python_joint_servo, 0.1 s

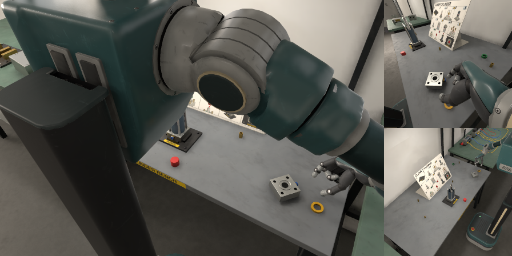R joints 13 64 -48 69 139 -59 -63, 362 -319 100, -37 54 -76, 82 57 1, 31, tips 15 15 124, 15 79 125, 6 44 74, -10 40 66, -21 39 60. Torso joints 900. Base. Camera -219 -287 771, 61 42 -67, 53 -85 -6
arm.servo_j([0.223, 1.115, -0.842, 1.200, 2.428, -1.028, -1.097])
arm.gripper.move(0.031)
arm.move_thumb(0.015, 0.015, 0.124)
arm.move_index(0.015, 0.079, 0.125)
arm.move_middle(0.006, 0.044, 0.074)
arm.move_ring(-0.010, 0.040, 0.066)
arm.move_little(-0.021, 0.039, 0.060)
torso.move(0.900)
base.move(0.000, 0.000, 0.000)

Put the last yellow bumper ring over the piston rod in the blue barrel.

arm.servo_j([0.240, 1.031, -0.834, 0.985, 2.427, -1.114, -1.193])
arm.move_thumb(0.015, 0.016, 0.124)
arm.move_ring(-0.010, 0.040, 0.067)
